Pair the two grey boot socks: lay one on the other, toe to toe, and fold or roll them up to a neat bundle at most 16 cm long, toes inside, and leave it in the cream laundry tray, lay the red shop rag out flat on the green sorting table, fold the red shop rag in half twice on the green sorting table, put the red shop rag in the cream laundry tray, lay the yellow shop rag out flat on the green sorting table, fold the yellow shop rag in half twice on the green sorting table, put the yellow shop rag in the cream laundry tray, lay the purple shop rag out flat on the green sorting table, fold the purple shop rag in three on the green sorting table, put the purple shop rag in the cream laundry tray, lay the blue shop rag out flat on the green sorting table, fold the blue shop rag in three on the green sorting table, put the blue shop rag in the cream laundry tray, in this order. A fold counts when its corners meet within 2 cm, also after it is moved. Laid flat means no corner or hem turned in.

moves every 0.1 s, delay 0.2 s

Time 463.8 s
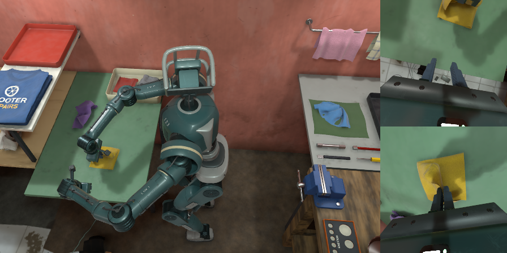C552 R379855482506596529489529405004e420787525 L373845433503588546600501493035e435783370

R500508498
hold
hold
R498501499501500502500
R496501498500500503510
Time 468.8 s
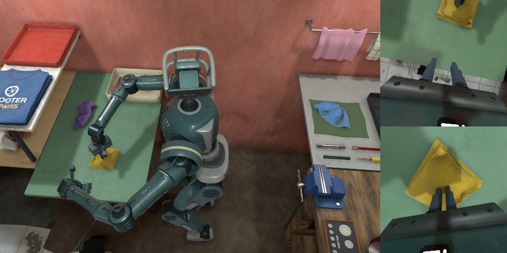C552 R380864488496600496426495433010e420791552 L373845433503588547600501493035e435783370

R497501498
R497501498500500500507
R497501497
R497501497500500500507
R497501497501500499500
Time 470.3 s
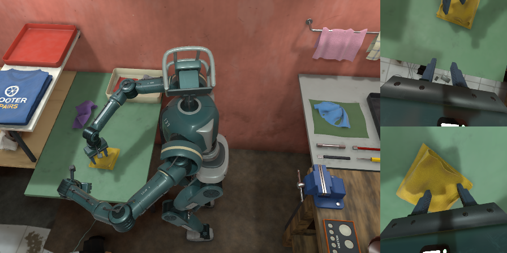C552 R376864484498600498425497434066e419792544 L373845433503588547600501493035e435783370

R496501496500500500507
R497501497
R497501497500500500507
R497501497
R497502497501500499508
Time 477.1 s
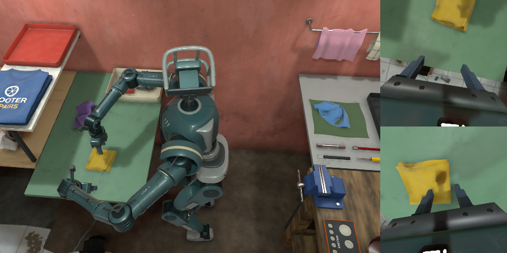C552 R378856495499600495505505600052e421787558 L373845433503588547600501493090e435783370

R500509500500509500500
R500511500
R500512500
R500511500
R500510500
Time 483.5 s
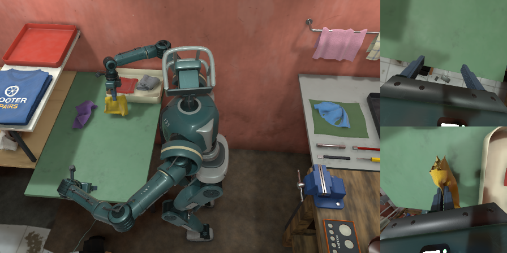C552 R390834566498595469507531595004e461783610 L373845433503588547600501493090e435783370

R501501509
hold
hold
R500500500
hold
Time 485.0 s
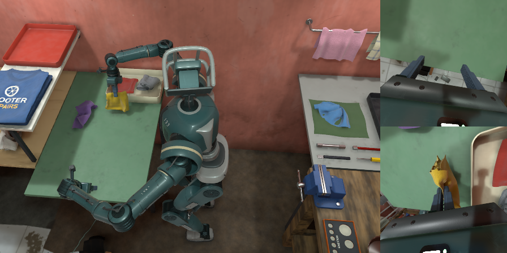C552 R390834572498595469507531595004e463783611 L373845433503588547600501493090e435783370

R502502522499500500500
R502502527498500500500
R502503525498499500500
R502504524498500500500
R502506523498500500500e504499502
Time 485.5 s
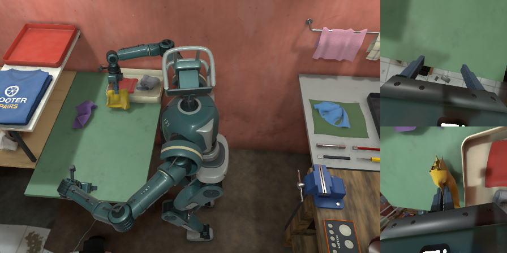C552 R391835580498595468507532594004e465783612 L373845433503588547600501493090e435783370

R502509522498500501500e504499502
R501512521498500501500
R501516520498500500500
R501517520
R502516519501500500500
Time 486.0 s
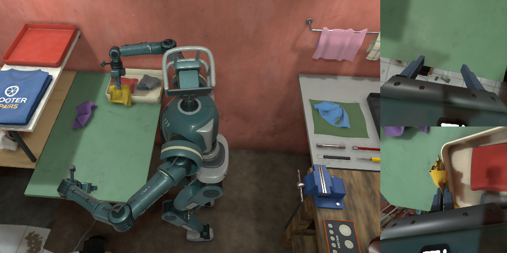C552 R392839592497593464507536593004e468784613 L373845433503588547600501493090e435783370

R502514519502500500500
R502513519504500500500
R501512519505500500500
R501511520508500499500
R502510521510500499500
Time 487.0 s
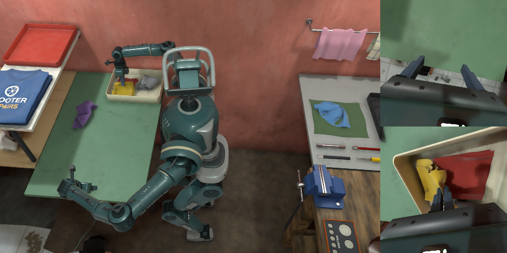C552 R393852614499599483507517598004e467786613 L373845433503588547600501493090e435783370

R501504522514500499500
R502505520513500499500e499496500
R502505519511500500500
R501505518510500500500
R502505516509500499500
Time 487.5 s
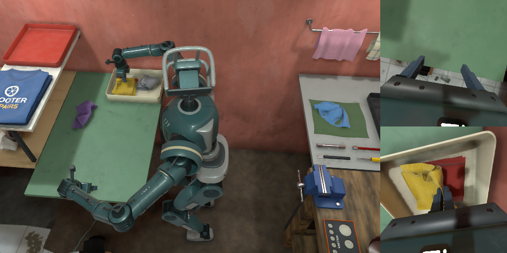C552 R394855625501600508507492599004e466786613 L373845433503588547600501493090e435783370

R501503509506500499500
R500501503
hold
hold
hold
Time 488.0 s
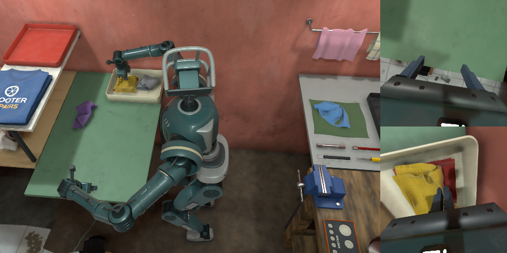C552 R395857631502598521507479598004e466786612 L373845433503588547600501493090e435783370

R500501502501500500500
R500501505502500500500
R501501505503500500500
R501501504502500500504
hold
R500500502501500500507
hold
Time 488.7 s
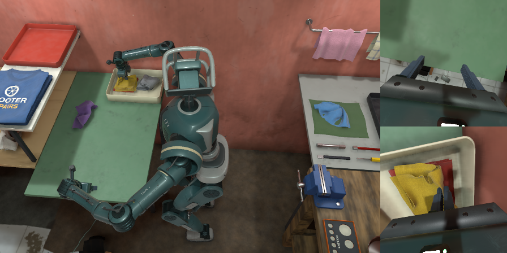C552 R395857633501597524507476597007e466786612 L373845433503588547600501493090e435783370

R500499501501500500506
hold
R500500500501500500506
R500500500
hold
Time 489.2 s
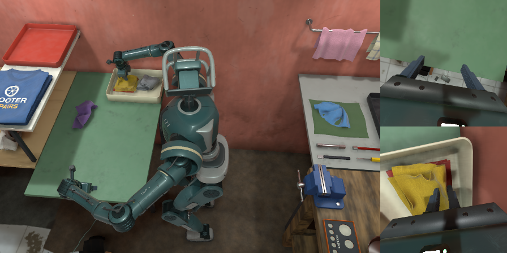C552 R395857634501597525507475597020e466786612 L373845433503588547600501493090e435783370

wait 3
R500492500
R500483499
R500480497499500500503
R500482496
R500485496
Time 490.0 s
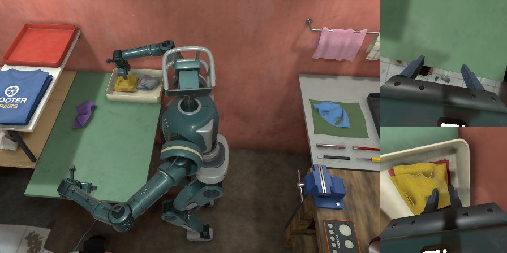C552 R395854634501597526507474596026e467785613 L373845433503588547600501493090e435783370

R499486495499500500508
R497488494497500500500
R495491492494500500508
R492492489493500500500
R488492487494500501509
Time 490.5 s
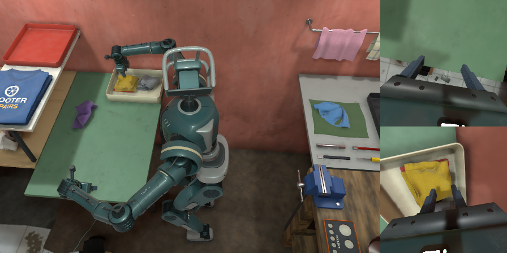C552 R394845631501597523507477597037e467783613 L373845433503588547600501493090e435783370

R484492484494500501500
R481493481493500500508
R479495479493500500500
R476496478494500501509
R474497477494500501500e474498486
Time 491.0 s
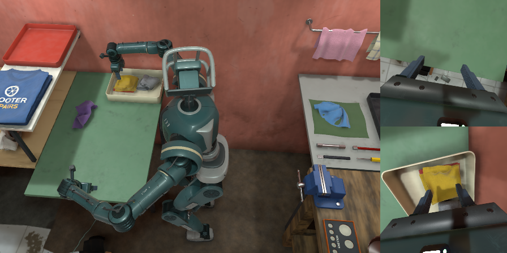C552 R387841624501599511507489599062e461782610 L373845433503588547600501493090e435783370

R475498477494500500500e475498484
R484499485496500500500e483499489
hold
R500500500
hold
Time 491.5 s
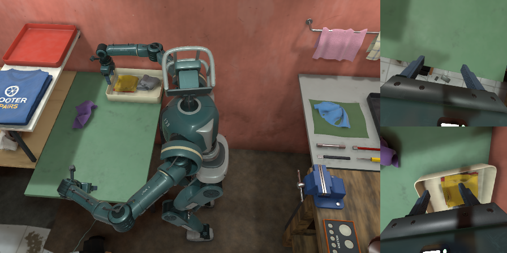C552 R376840612501600500507500600071e450782603 L373845433503588547600500493090e435783370

R501500500501500500494
R506502498505500500500
R512505497509500500493
R515506496511500500500
R515506496511500499495
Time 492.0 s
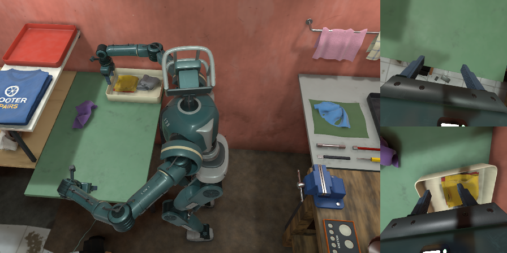C552 R377840612500600503507497600065e451782604 L373845433503588547600500493090e435783370

R515506495511500499500
R515506495511500499493
R515506496511500499500
R515506495511500498495
R515506495511500498500
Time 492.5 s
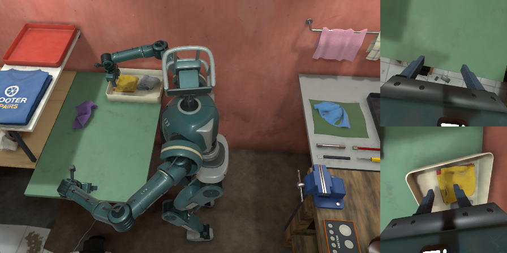C552 R384843610501597523507477597046e457782608 L373845433503588547600501493090e435783370

R514505496511500499500
R509503498
R503501499502500500500
hold
hold
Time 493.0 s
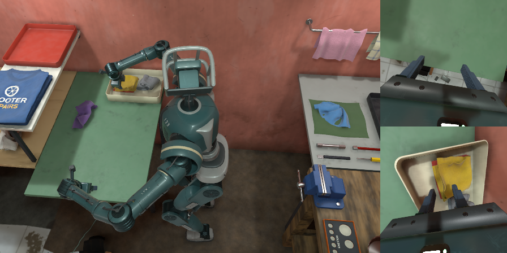C552 R392846607502591540507460591041e459782609 L373845433503588547600501493090e435783370

R502507506495500500496
R504515512489500501493
R505518514486500501500
R504516512487500501497
R502513508487500501500
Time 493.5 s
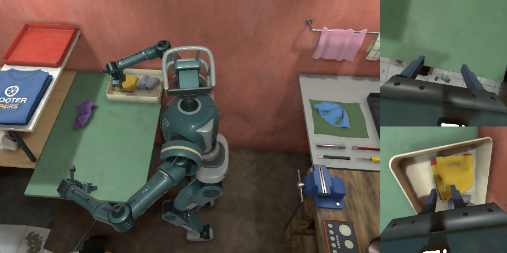C552 R392849610502594534507466594034e462783611 L373845433503588547600501493090e435783370

R501512505488500501500
R501511503492500501500
R501510501
R500509499
R500508499
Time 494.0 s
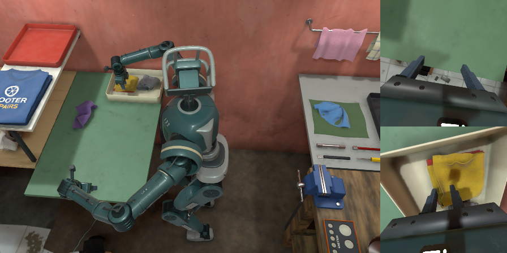C552 R394856614501599513507487599031e466786612 L373845433503588547600501493090e435783370

R500506500
R500504501e499498500
R500502500e499497500
hold
hold
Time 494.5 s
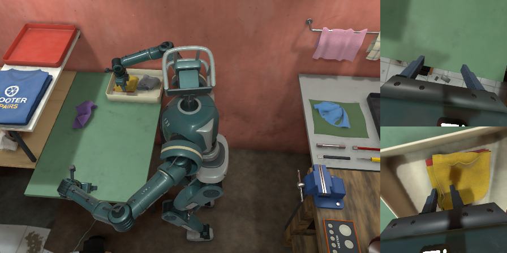C552 R394860614501599513507487599031e465786612 L373845433503588547600501493090e435783370

hold
hold
R500500501500500499496
R500500502500500499491
R500500503
R500500503501500500496
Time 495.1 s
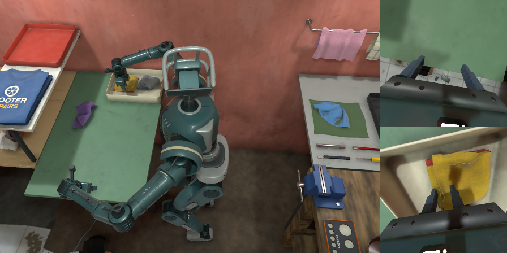C552 R394860614501599513507487599028e465786612 L373845433503588547600501493090e435783369

R500500503
R500501502
hold
hold
hold
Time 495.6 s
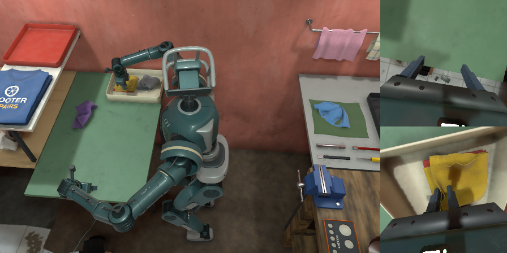C552 R394860616501599514507486599018e465786612 L373845433503588547600501493090e435783370

R500499501494500501495
R500498502489500502492
R501499504491500501500
R500500502496500500497
R500500501
R500500502499500500500
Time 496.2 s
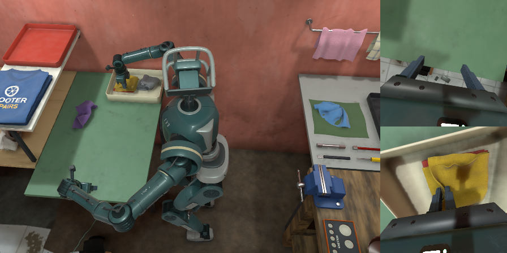C552 R394860617500600503507497600009e466786612 L373845433503588547600501493090e435783370

R501500502498500500500
R501500501498500500500
R500500500
hold
hold
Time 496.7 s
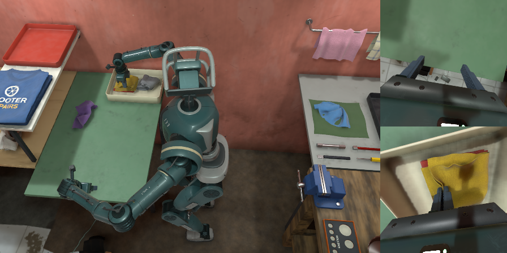C552 R394860617500600500507500600003e466787612 L373845433503588547600501493090e435783370

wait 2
R501498499500499500500
R502496497500498500500
R502497496500498500500
R502499496500498500500
R503500496500498500500
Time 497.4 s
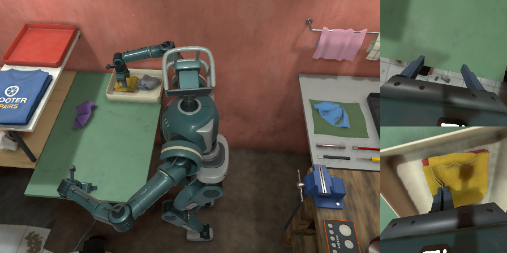C552 R394859616500600500505500600003e467786613 L373845433503588547600501493090e435783370

R503500496500497500500
R503500496
R502501495500498500500
R503501495500498500500
R503501496499498500500
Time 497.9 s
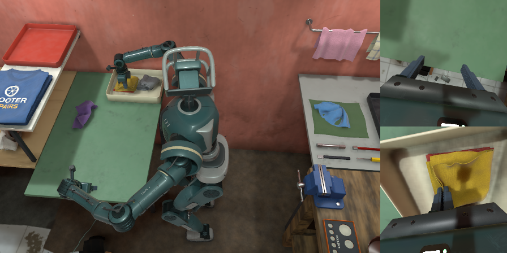C552 R396859614500600500502500600003e468786613 L373845433503588547600501493090e435783370

R502501497499498500500
R500501499500499500500
hold
hold
R500500498499500500505
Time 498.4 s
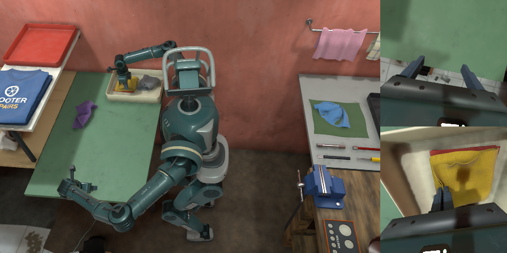C552 R397859613500600500499500600003e469786614 L373845433503588547600501493090e435783370

R500500496498500500510
R500500495498500500500
R500500495498500500506
R500500496
R500500497499500500507
R500500496
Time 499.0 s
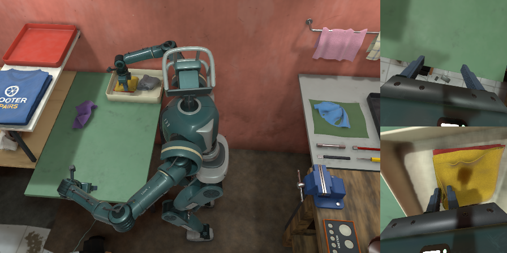C552 R397859611500600497499503600019e469786614 L373845433503588547600501493090e435783370

R500501496
R500501494
R500501492
R500500490
R500500490
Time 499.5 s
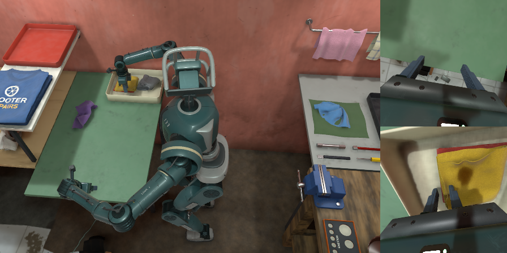C552 R397860609500600496499504600026e469787614 L373845433503588547600501493090e435783370

R500500489
R499501489500500500497
R499501490
R500499491
R500495494
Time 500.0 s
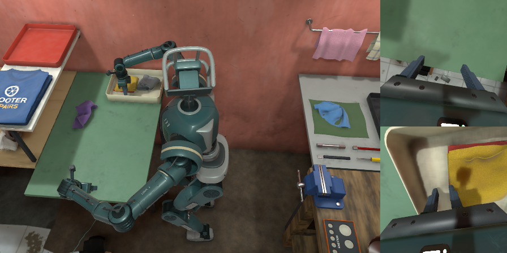C552 R396860603500600497499503600025e468787613 L373845433503588547600501493090e435783370

R499490495500501500500
R499486497
R498483498500501500511
R496484500501502500500e496493499
R493486502501502500517e493494498
